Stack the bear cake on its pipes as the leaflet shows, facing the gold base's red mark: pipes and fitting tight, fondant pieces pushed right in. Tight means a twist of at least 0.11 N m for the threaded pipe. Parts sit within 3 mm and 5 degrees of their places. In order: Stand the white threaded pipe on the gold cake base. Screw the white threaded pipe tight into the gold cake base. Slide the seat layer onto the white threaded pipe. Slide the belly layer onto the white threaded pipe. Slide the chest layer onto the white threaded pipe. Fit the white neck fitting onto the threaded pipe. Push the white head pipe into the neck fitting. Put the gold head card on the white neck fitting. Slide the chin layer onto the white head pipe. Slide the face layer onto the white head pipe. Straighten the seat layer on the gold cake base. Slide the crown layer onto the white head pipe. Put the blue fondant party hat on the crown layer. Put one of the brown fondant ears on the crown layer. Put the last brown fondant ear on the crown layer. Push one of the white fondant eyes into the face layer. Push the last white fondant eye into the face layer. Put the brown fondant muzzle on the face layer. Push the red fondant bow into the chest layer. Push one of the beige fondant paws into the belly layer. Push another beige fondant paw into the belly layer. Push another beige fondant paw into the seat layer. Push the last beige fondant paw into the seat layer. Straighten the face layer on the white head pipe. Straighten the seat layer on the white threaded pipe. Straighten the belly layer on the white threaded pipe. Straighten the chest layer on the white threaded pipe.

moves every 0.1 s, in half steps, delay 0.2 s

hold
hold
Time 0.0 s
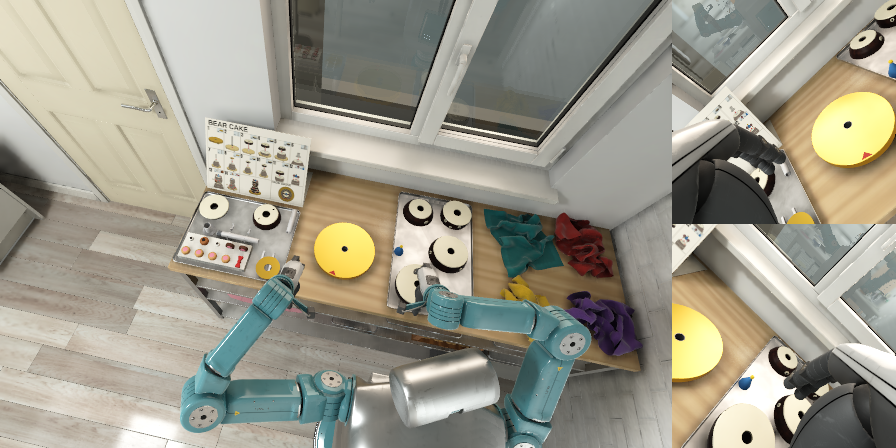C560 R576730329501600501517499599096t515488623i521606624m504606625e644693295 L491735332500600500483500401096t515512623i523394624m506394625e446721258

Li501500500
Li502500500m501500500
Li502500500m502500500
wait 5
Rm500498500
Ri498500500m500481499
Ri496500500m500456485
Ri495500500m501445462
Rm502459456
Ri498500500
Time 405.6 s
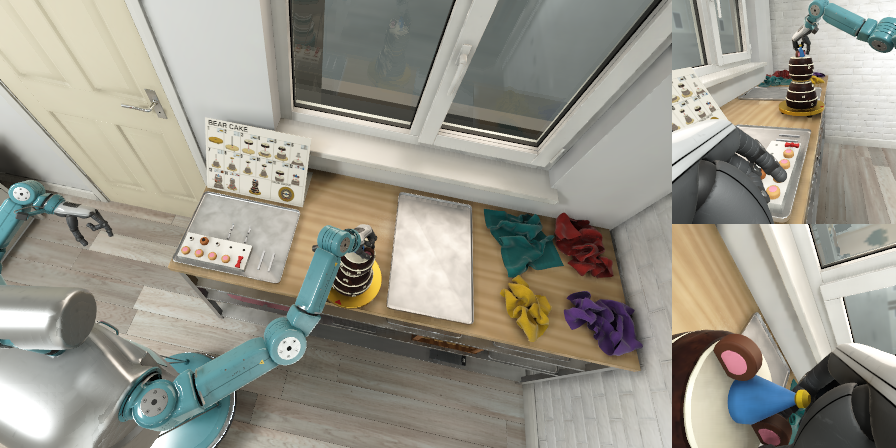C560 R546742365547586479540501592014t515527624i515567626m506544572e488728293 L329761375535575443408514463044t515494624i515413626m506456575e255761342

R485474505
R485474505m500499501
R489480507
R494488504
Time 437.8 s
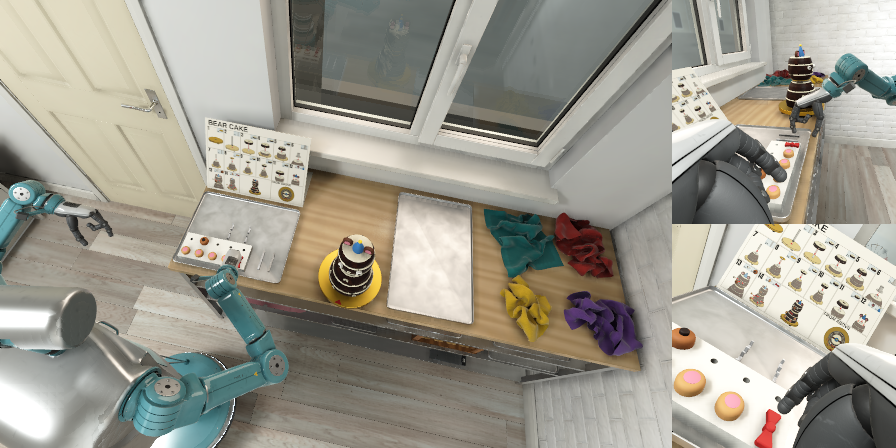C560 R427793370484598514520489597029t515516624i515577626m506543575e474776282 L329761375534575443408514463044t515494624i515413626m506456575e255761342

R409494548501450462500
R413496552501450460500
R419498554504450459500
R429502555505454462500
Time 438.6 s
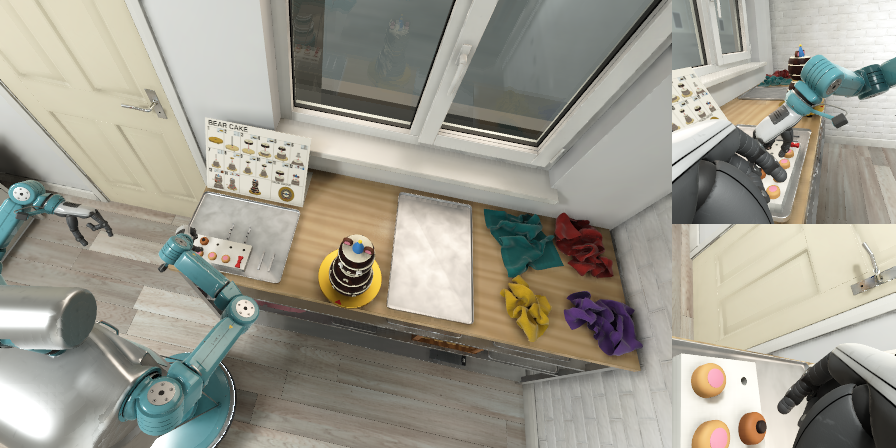C560 R395793392530593521449498586029t515516624i515577626m506543575e451763317 L329761375534575443408514463044t515494624i515413626m506456575e255761342

hold
R500500500502500501500
hold
hold
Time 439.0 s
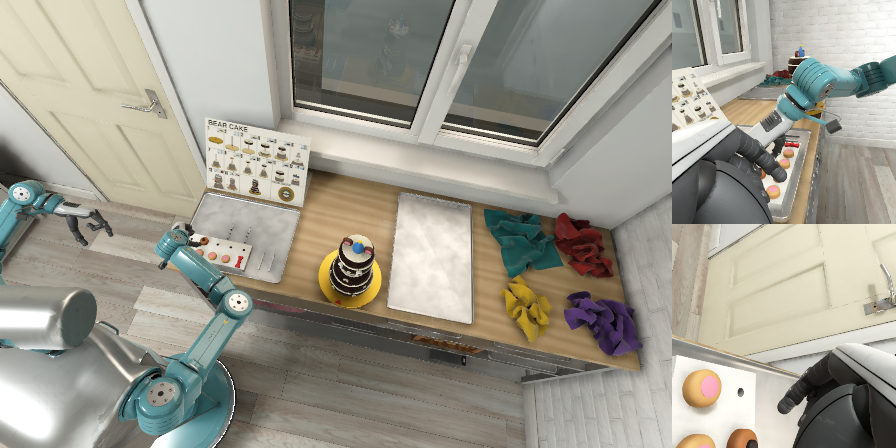C560 R393794395535591524442500582029t515516624i515577626m506543575e447760320 L329761375535575443408514463044t515494624i515413626m506456575e255761342

R505514504e504498499
R512528508
R519540511
R519546513
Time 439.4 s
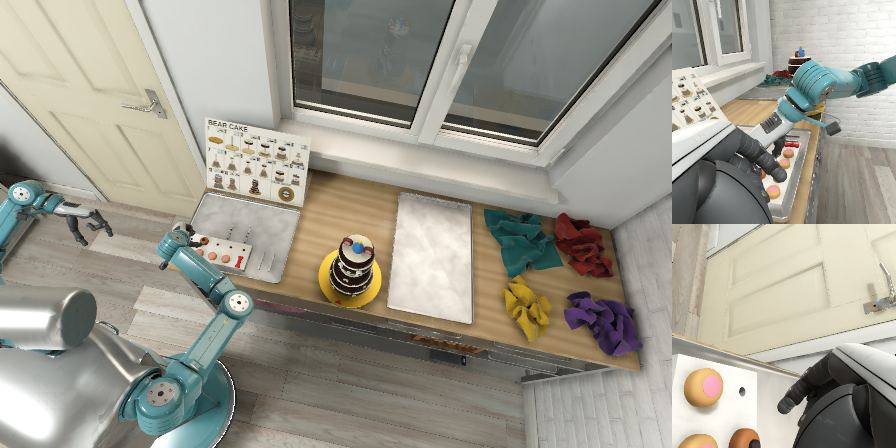C560 R393796396535591524442500582029t515516624i515577626m506543575e447760320 L329761375535575443408514463044t515494624i515413626m506456575e255761342

R514538509
R509522505
R505510504
hold
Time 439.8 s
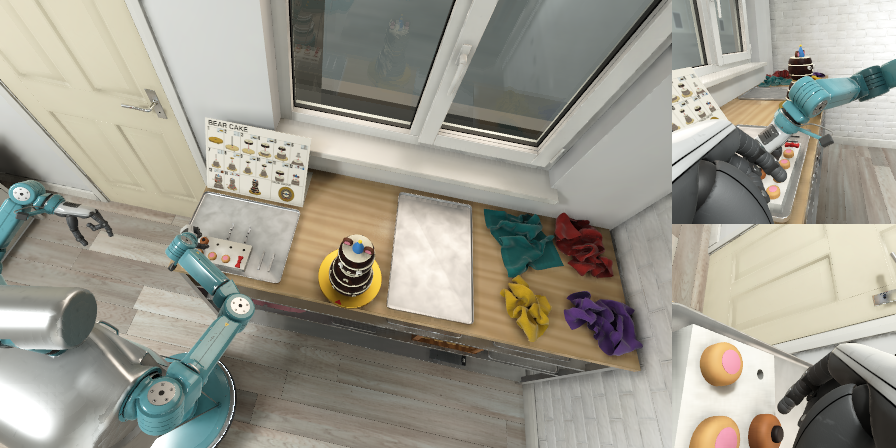C560 R397804398535591524443500582029t515516624i515577626m506543575e448763318 L329761375535575443408514463044t515494624i515413626m506456575e255761342

hold
Rt500503500i500497500
Rt500505500i500495500
Rt500505500i500494500
Rt500505500i500494500
Rt500504500i500494500
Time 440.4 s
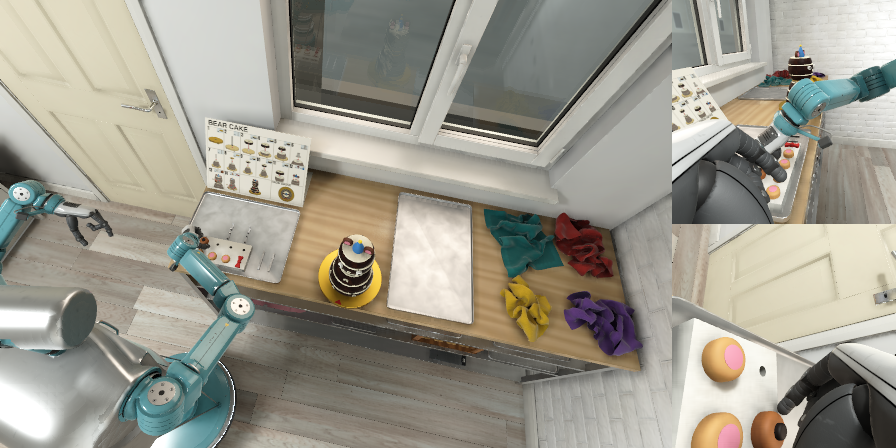C560 R397804399534591524442500582026t515518624i515575626m506543575e448763318 L329761375535575443408514463044t515494624i515413626m506456575e255761342

Rt500504500i500494500
Rt500504500i500493500
Rt500505500i500493500
Rt500503499i501495499m500500499
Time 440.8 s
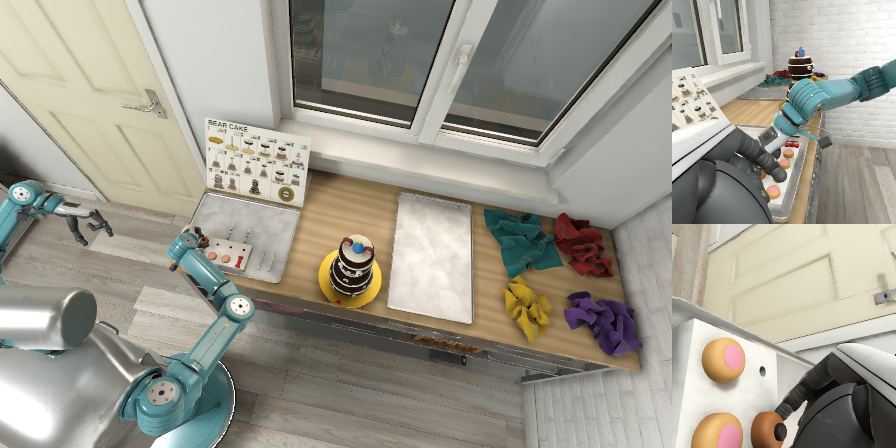C560 R397804399534591524442500582018t515523625i515569626m507543575e448763318 L329761375535575443408514463044t515494624i515413626m506456575e255761342

Rt500507498i501493497m500500497
hold
Rt500507499i500494499m500500497
Rt500506499m500500497
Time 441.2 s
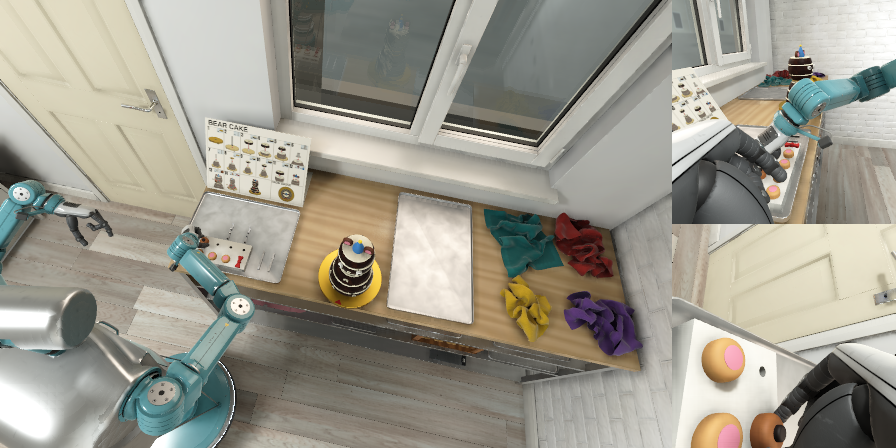C560 R397804399534591524442500582016t515524624i515566626m507544574e448763318 L329761375535575443408514463044t515494624i515413626m506456575e255761342

Rm500500497
Rm500500497
R500500500
R500494500
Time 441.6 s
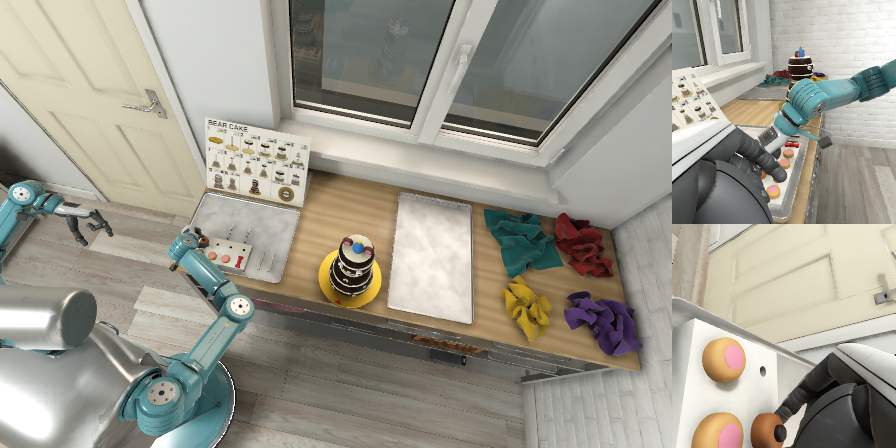C560 R397804399534591524442500582015t515525624i515565626m507544569e448763318 L329761375535575443408514463044t515494624i515413626m506456575e255761342

R500486500
R500472500
R505462498502502501500
R525456490506510506500
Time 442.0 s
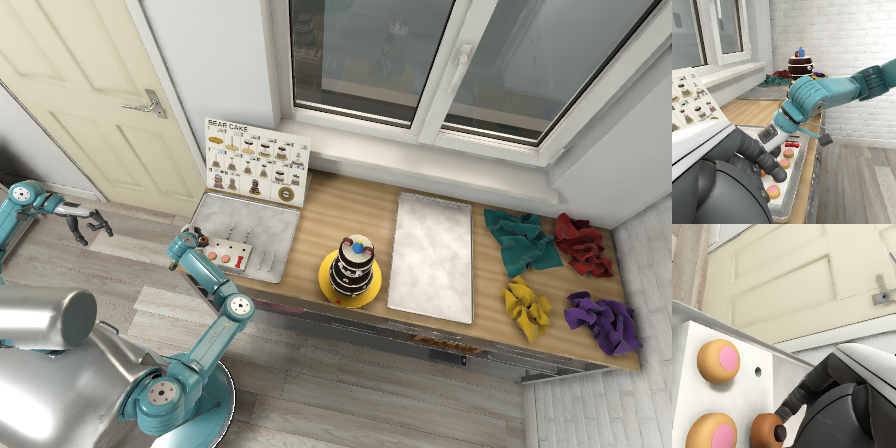C560 R397801398534591524442500582015t515525624i515565626m507544568e448762318 L329761375535575443408514463044t515494624i515413626m506456575e255761342

R547456481512522515500
R578462466519534524500
R600466457525544530500
R611470451526548533500e579534409
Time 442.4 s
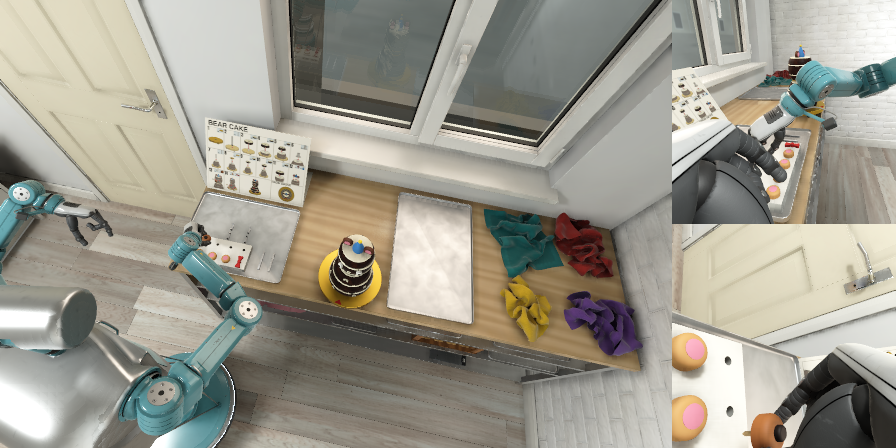C560 R407792394529592527456487589015t515525624i515565626m507544568e458764312 L329761375535575443408514463044t515494624i515413626m506456575e255761342

R614470449528550535500t501507499i501494498e570530404
R613472451528550534500i501493498m500500499e557528401
R613474451528550534500t501508499i501492498e546526402
R614472449528550534500m500501498
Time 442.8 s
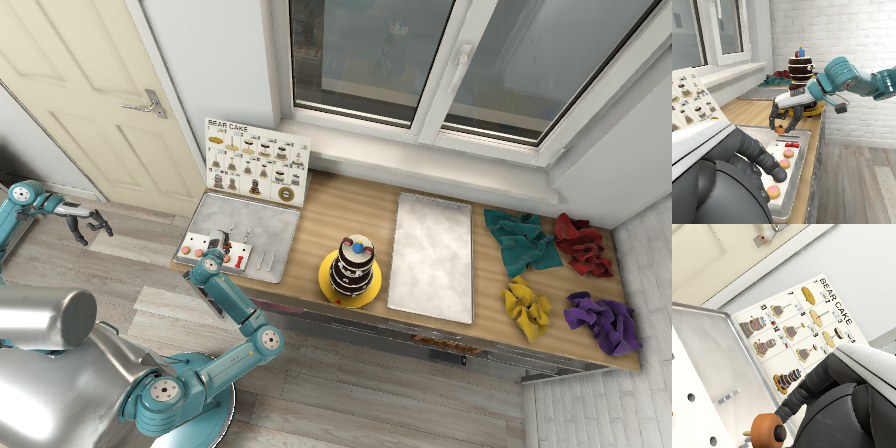C560 R427786385517591537491464593015t515525624i515565626m507544568e470769297 L329761375535575443408514463044t515494624i515413626m506456575e255761342

R614472449528550534500m500501498
R618472449530552536500
R621472448531554537500m500500499e518504413
R618472449531554537500e514498424
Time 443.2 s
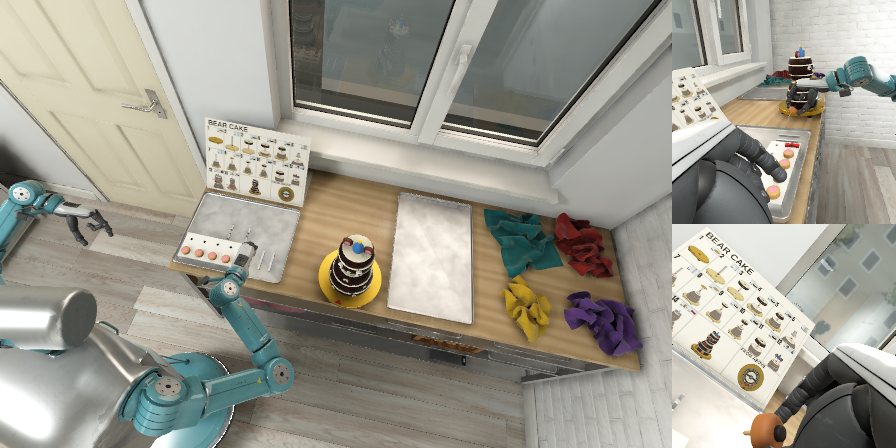C560 R452780375510586551535449579015t515525625i515565626m507545566e478774276 L329761375535575443408514463044t515494624i515413626m506456575e255761342

R614472449530552536500e508498437
R611474451528552535500e502500448
R609474450528552535500e500500458
R610476452528552535500e497502467
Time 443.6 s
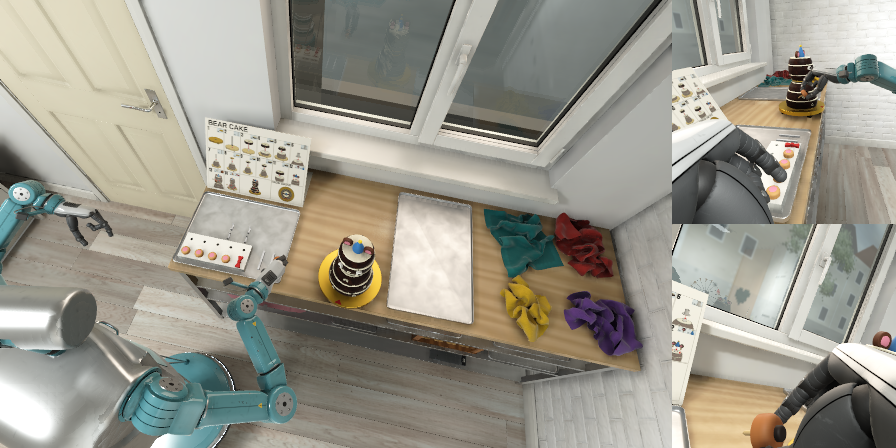C560 R480772363511574567578452541015t515525625i515565626m507545565e482774256 L329761375535575443408514463044t515494624i515413626m506456575e255761342

R610476452528552534500e495504477
R610476452528552535500e494506487
R609476452528550535500e494508500
R605476455528550535500e496508511
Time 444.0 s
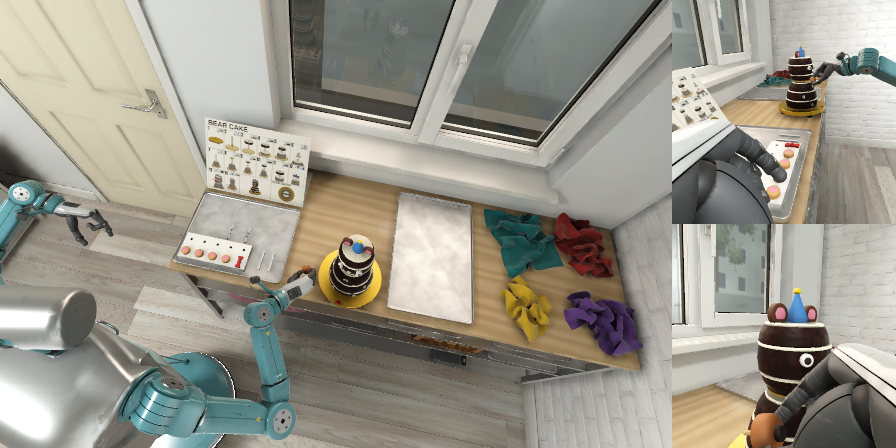C560 R501767354518564575594467504015t515525625i515565626m507545565e482773251 L329761375535575443408514463044t515494624i515413626m506456575e255761342

R596478458525546532500
R573482469519534524500
R547490481512522515500
R522496491506512506500t500507499i501493499
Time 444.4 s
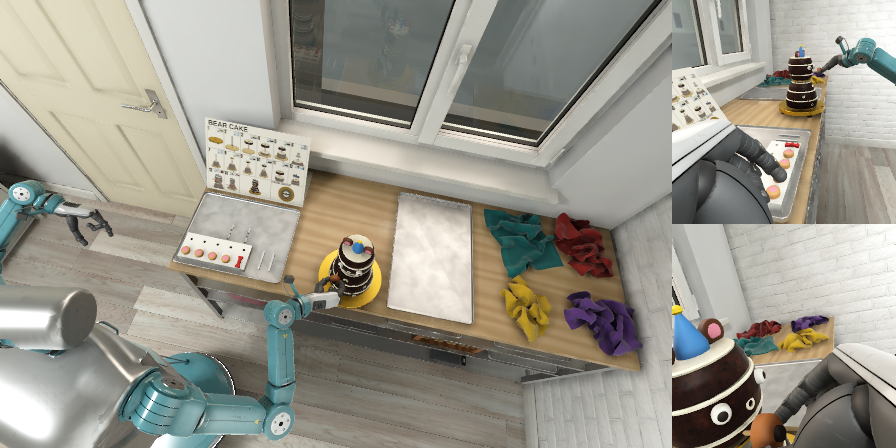C560 R523761345530554578595494468015t515525625i515565626m507545565e481775252 L329761375535575443408514463044t515494624i515413626m506456575e255761342

Rt500505499i501495499m500500501
hold
Rm500499502
hold
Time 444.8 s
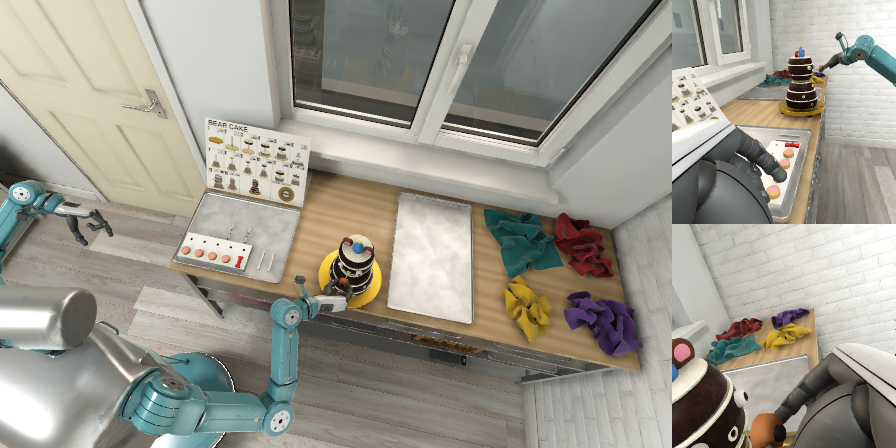C560 R527760343533553578592500461015t515525625i515565626m507544565e481775254 L329761375535575443408514463044t515494624i515413626m506456575e255761342

R502502505
R506502508
R506504508
R504504508
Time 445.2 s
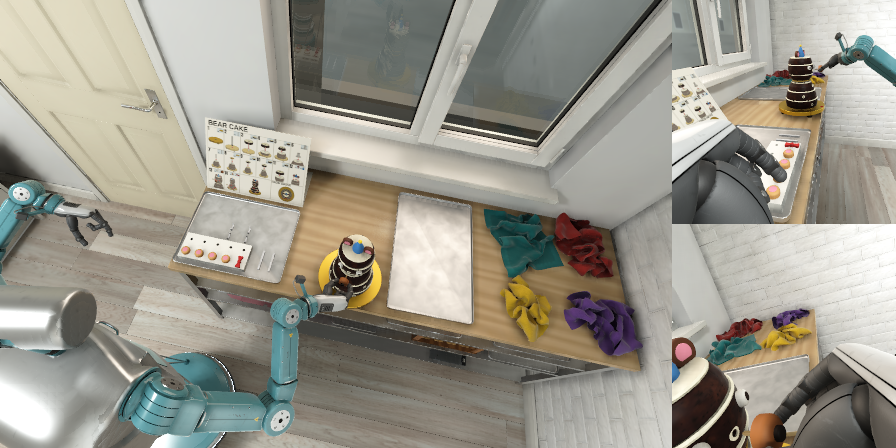C560 R528760344533553578592500461015t515525625i515565626m507543567e481775255 L329761375535575443408514463044t515494624i515413626m506456575e255761342

R503502510
R505500510
R505500510
R505502510
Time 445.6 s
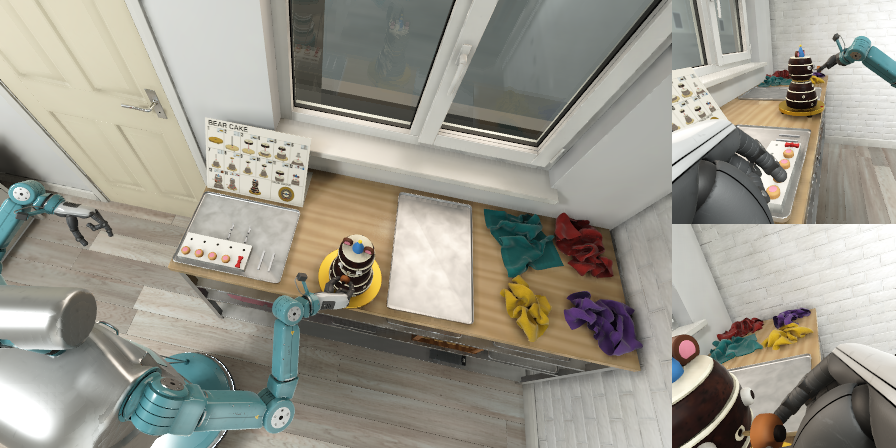C560 R528761346533553578592500461015t515525625i515565626m507543567e480775256 L329761375535575443408514463044t515494624i515413626m506456575e255761342

R505502510
R505502510
R503502510
R503502510
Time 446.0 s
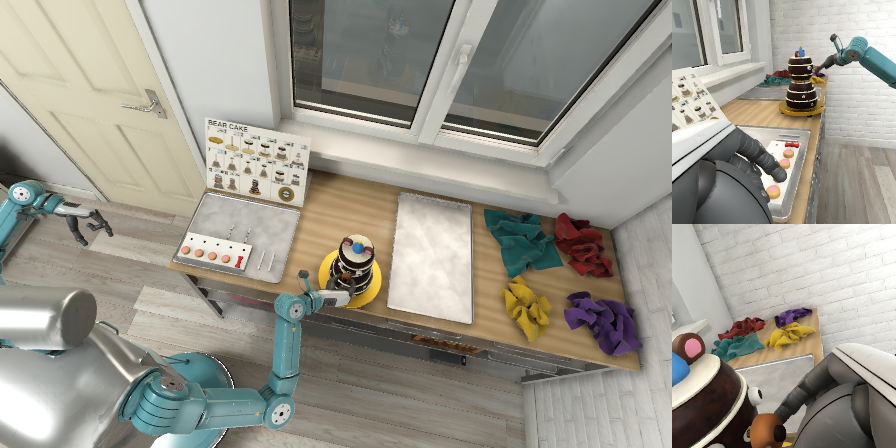C560 R530761348533553578592500461015t515525625i515565626m507543567e480775258 L329761375535575443408514463044t515494624i515413626m506456575e255761342

R505500510e505494504
R506500508
R502502505
hold
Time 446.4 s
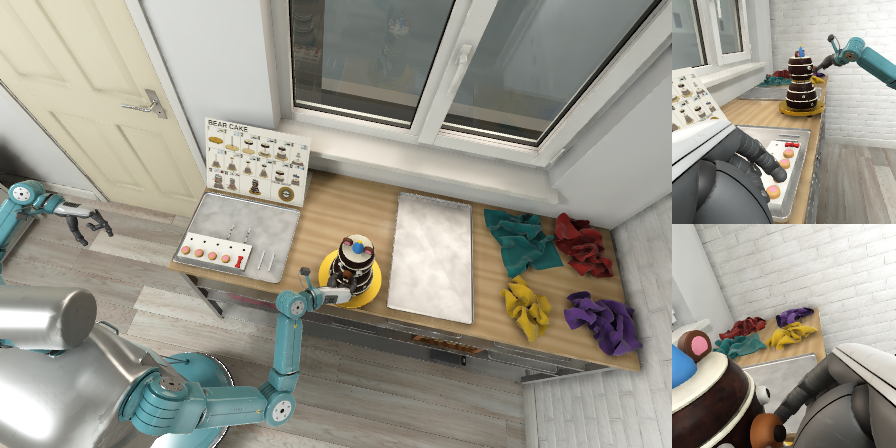C560 R530761350533553578592500461015t515525625i515565626m507543567e481775260 L329761375535575443408514463044t515494624i515413626m506456575e255761342

hold
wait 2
Rt501504499i500496499m500500501
Rt500502500i500499500
Rt500499500i500501500m500500499
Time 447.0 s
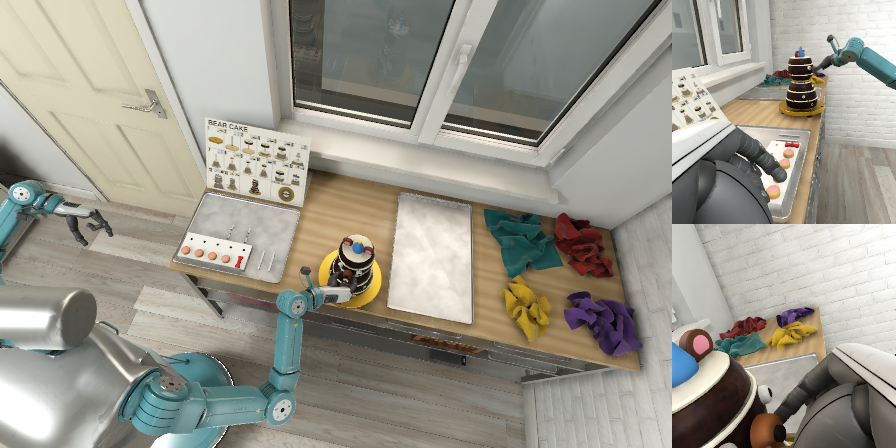C560 R531762350533553578592500461015t515525625i515565626m507543567e481775261 L329761375535575443408514463044t515494624i515413626m506456575e255761342

Rt500499500i500501500m500500499
Rt500498500i500502500
Rt500497500i500502500
Rt500495500i500507500m500500502
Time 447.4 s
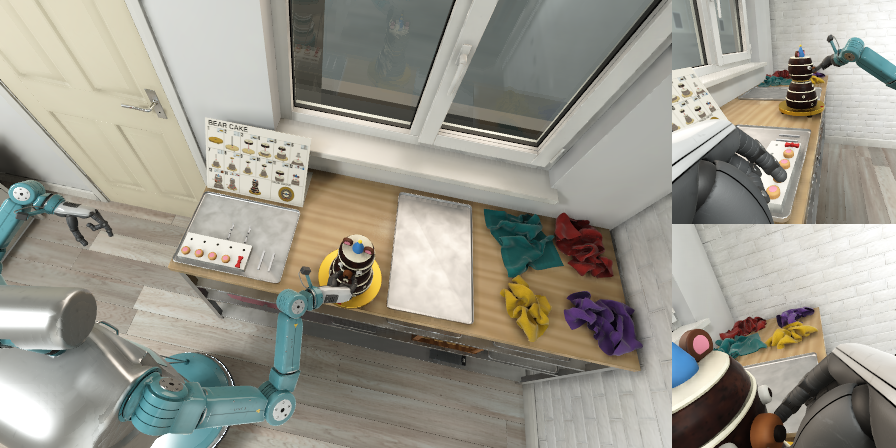C560 R531762350533553578592500461017t515523625i515567626m507543567e481775261 L329761375535575443408514463044t515494624i515413626m506456575e255761342

hold
Rt500498499i500505499m499500506
hold
Rm500500504
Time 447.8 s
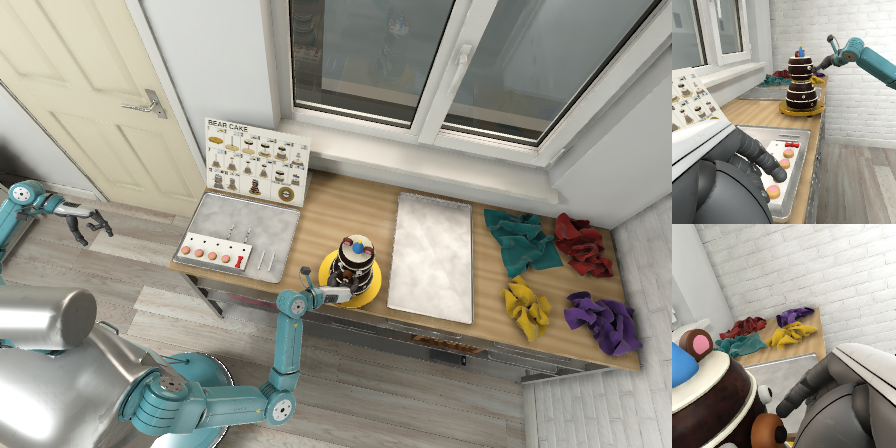C560 R531762350533553578592500461025t515519625i515574626m507543568e481775261 L329761375535575443408514463044t515494624i515413626m506456575e255761342

Rm500500502
R501498498
R496494492
R488486485498498499500t500496500i500504500
R471476481492490497500t500491500i500508500
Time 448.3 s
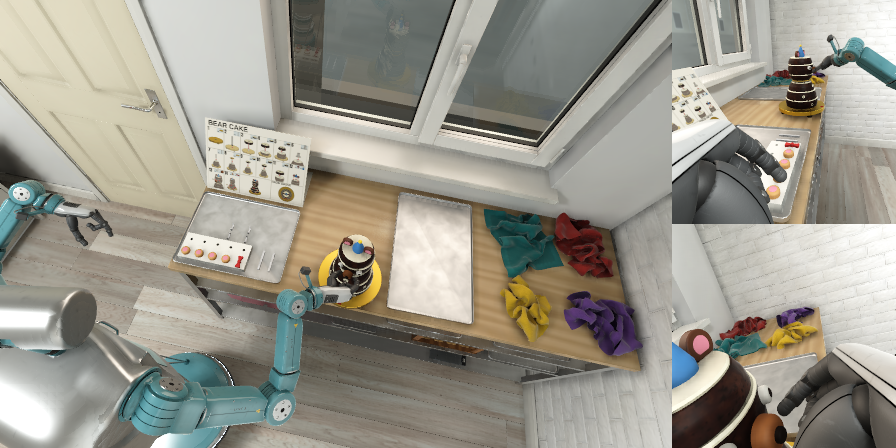C560 R531762350533553578592500461025t515519624i515575625m506543573e481775260 L329761375535575443408514463044t515494624i515413626m506456575e255761342

R452466487486482493500m500500501
R430464507477470487500i500505500
R410470525467460484500e522468510
R400482536462454482500e522466521
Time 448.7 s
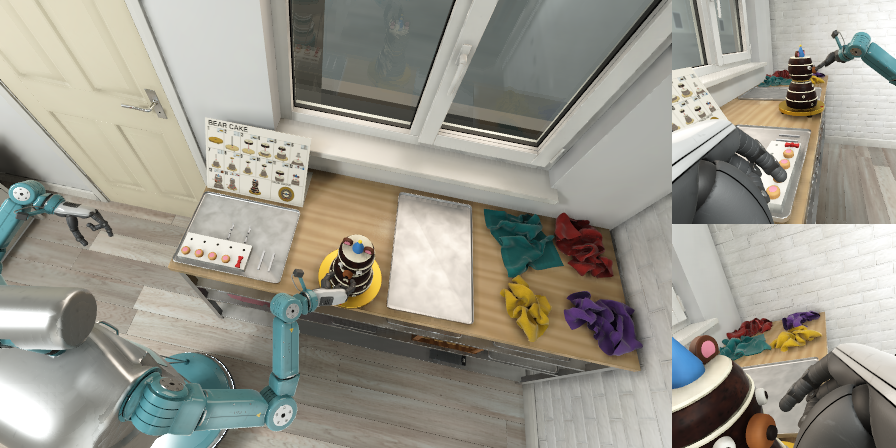C560 R525757347529556578594495468035t515512624i515581625m506543574e483773257 L329761375535575443408514463044t515494624i515413626m506456575e255761342

R397492540462452480500e516472531
R396504541462450480500e509480541
R393512543460450481500e503484550
R390522546458448481500
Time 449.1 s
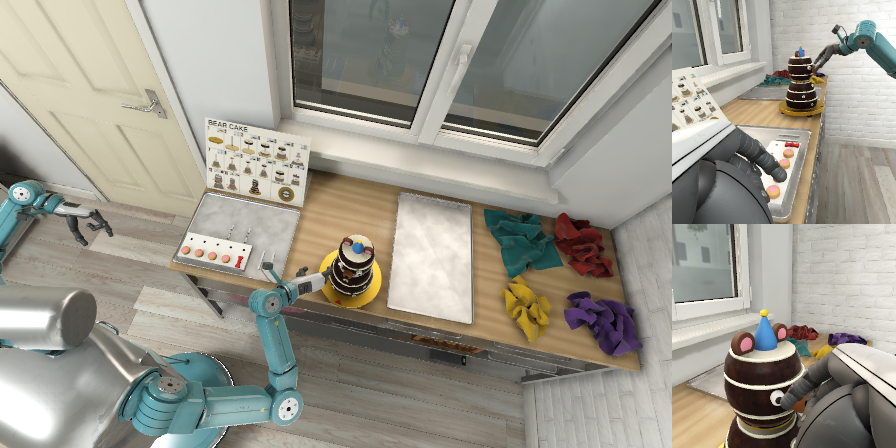C560 R500753354513574566597476507038t515510624i515583625m506543574e487766264 L329761375534575443408514463044t515494624i515413626m506456575e255761342

R386530546459448479500
R388540545461448480500
R391548544460450481500
R393556545460452481500
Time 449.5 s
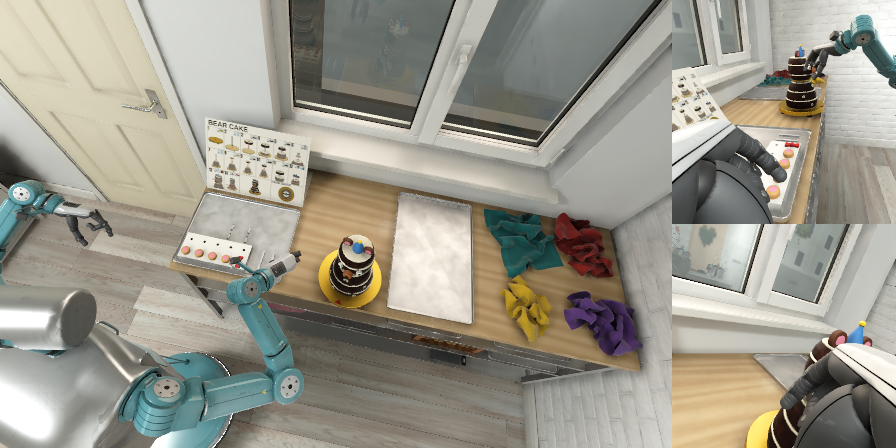C560 R479758362506588547584470545038t515510624i515583625m506543574e486764275 L329761375534575443408514463044t515494624i515413626m506456575e255761342

R391562544462452482500e464498570
R394570541464452483500e462498565
R399576540466454483500
R406580537467458484500
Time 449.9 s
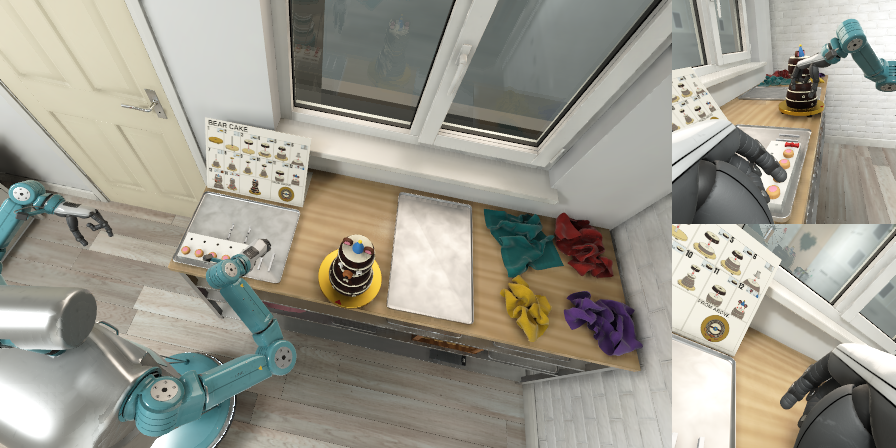C560 R456770370508597521557478579038t515510624i515583625m506543574e479764290 L329761375534575443408514463044t515494624i515413626m506456575e255761342

R416576532471464485500
R439560523480472491500
R463542514487482493500
R483522507
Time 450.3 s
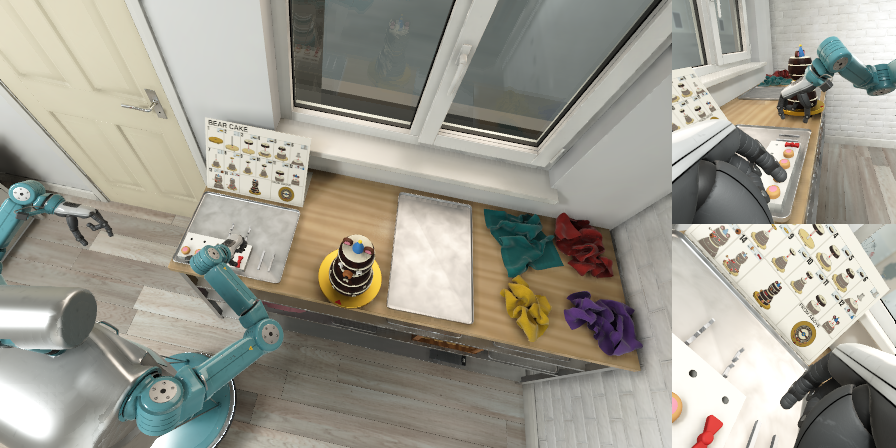C560 R436787378517598500528495596038t515510624i515583625m506543574e468765303 L329761375534575443408514463044t515494624i515413626m506456575e255761342

hold
hold
hold
hold
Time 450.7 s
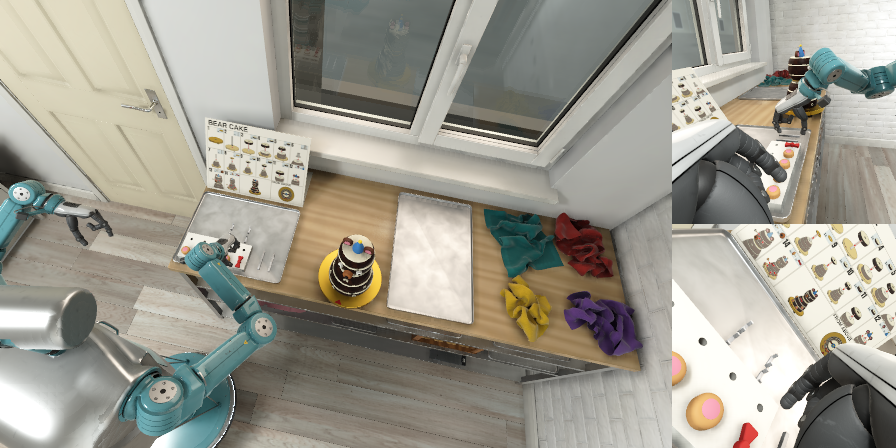C560 R431793379521598496520500598038t515510624i515583625m506543574e464766306 L329761375534575443408514463044t515494624i515413626m506456575e255761342

hold
R504516499
R507532498
R510546497
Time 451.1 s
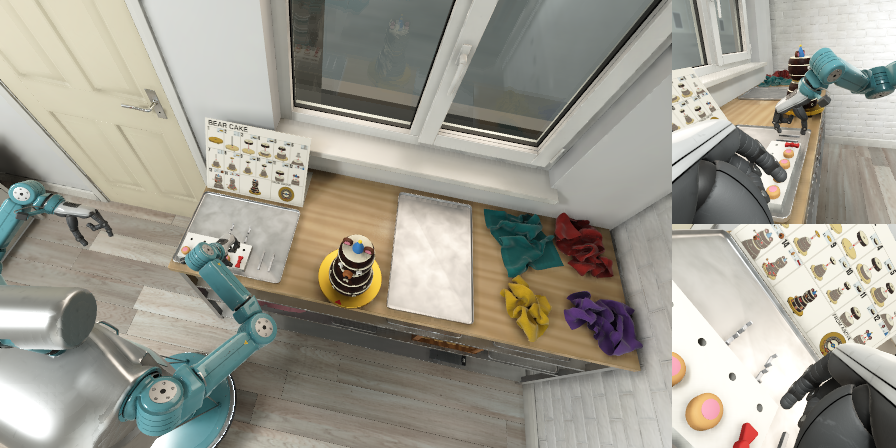C560 R431793379520598496520499598038t515510624i515583625m506543574e464766306 L329761375535575443408514463044t515494624i515413626m506456575e255761342

R511550498
R510542497
R505524498
R503510499
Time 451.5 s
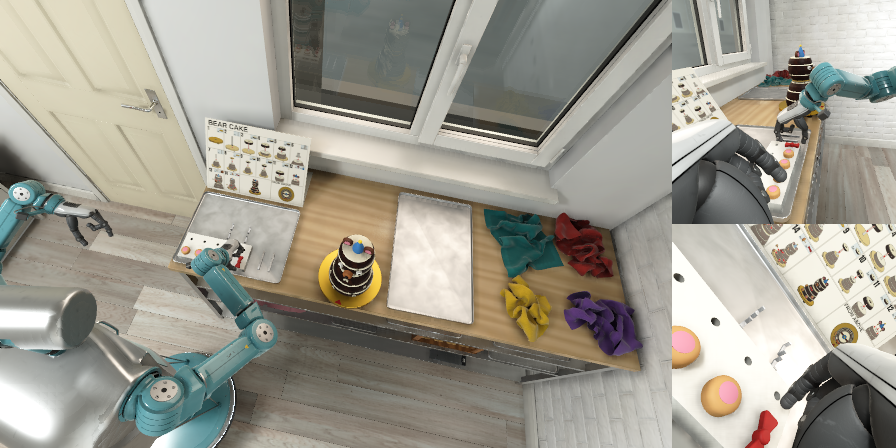C560 R433803379520598496521500598038t515510624i515583625m506543574e465770302 L329761375535575443408514463044t515494624i515413626m506456575e255761342

hold
R500502500
Rt500504500i500497500
R500502500t500506500i500494500
hold
Rt500504500
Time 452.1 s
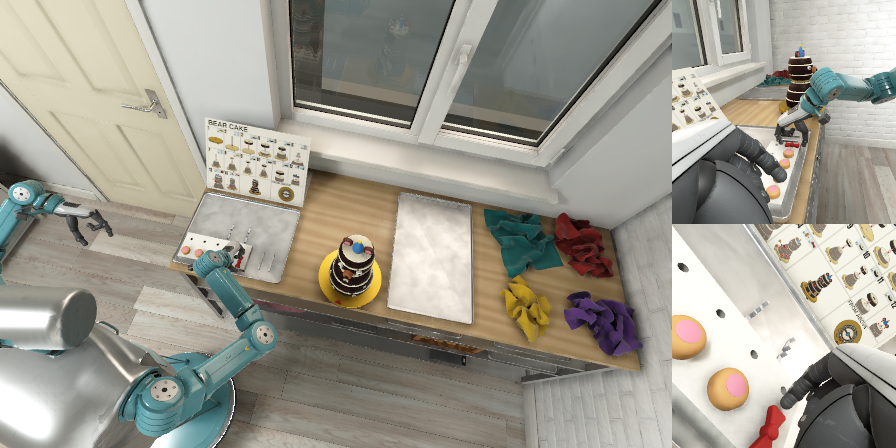C560 R433805379520598496520499598038t515511624i515583625m506543574e465771301 L329761375535575443408514463044t515494624i515413626m506456575e255761342

Rt500504500i500495500
Ri500495500
Rt501503500i501495500
Rt501498500i501495500
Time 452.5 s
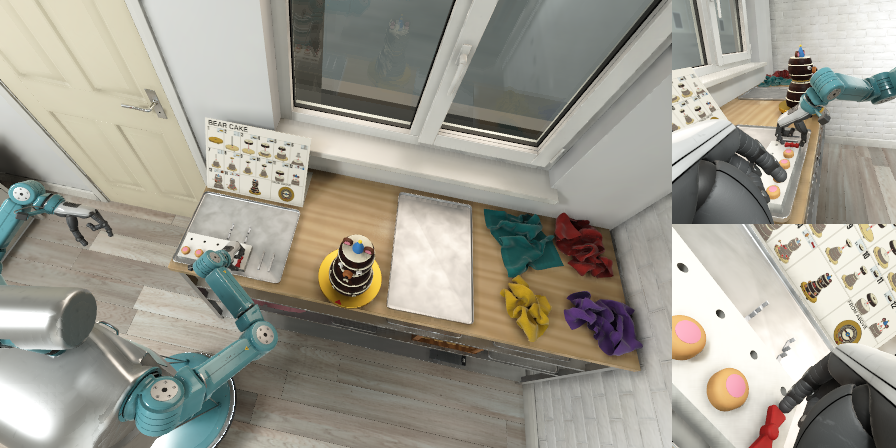C560 R433805379520598497520499598029t515517624i514578625m506543574e465771301 L329761375535575443408514463044t515494624i515413626m506456575e255761342

Rt501500500i501499500
Rt500504500i501495500m500500498
Rt500507499i501494499m500500497
Ri501493499m500500497
Ri501493499m500500497
Rt500505500m500500497
Rm500500497
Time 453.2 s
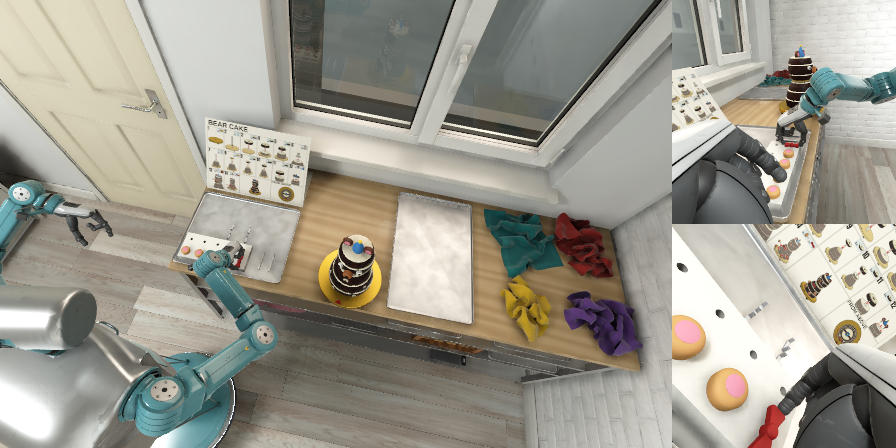C560 R433805379520598497520499598026t515519624i515575625m506543571e465771301 L329761375535575443408514463044t515494624i515413626m506456575e255761342

Rm500500497
R500496500
R500488500t501506499i501493499m500500497
R500472500e507484509
